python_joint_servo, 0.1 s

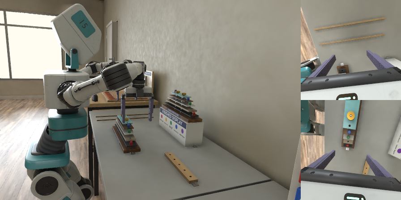R joints 132 60 -112 122 -65 92 -26, 353 -253 177, 0 1 -100, 100 -9 0, 128. L joints 114 50 -99 96 -74 98 -50, 469 269 179, 0 0 -100, 100 -9 0, 128. Torso joints 303. Base. Camera -3 -1174 477, 41 89 -20, 91 -41 4
right.servo_j([2.299, 1.056, -1.953, 2.137, -1.139, 1.603, -0.457])
right.gripper.move(0.128)
left.servo_j([1.986, 0.876, -1.729, 1.671, -1.293, 1.704, -0.869])
left.gripper.move(0.128)
torso.move(0.303)
base.move(0.000, 0.000, 0.000)

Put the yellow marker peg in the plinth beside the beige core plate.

right.servo_j([2.308, 1.199, -1.957, 2.116, -1.195, 1.701, -0.587])
